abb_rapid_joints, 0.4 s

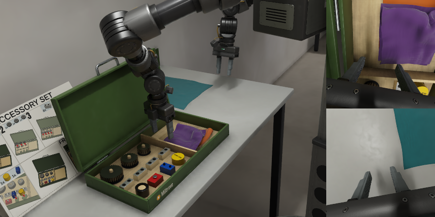R joints 65 17 -94 66 -62 -5 30, 537 -117 92, -6 23 -97, 97 26 0, 44. L joints 63 56 -111 103 -47 -21 47, 369 384 60, 0 -5 -100, -99 -13 0, 70. Torso joints 945. Base. Camera -640 1110 795, 72 -53 -46, -62 -78 -9
T_ROB_R: MoveAbsJ [65.5,17.2,-94.2,66.1,-62.3,-4.5,30.4], vmax, fine, tool0;
T_ROB_R: g_MoveTo 43.6;
T_ROB_L: MoveAbsJ [62.6,56.2,-111.0,102.5,-46.5,-21.2,46.8], vmax, fine, tool0;
T_ROB_L: g_MoveTo 70.3;
Set_torso [944.7];
Set_base [0.0,0.0,0.0];

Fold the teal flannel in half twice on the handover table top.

T_ROB_R: MoveAbsJ [65.3,15.3,-94.9,64.5,-60.4,-7.7,30.6], vmax, fine, tool0;
T_ROB_R: g_MoveTo 34.1;
T_ROB_L: MoveAbsJ [68.5,57.4,-111.4,111.1,-53.0,-22.4,54.7], vmax, fine, tool0;
T_ROB_L: g_MoveTo 50.3;
Set_torso [943.7];
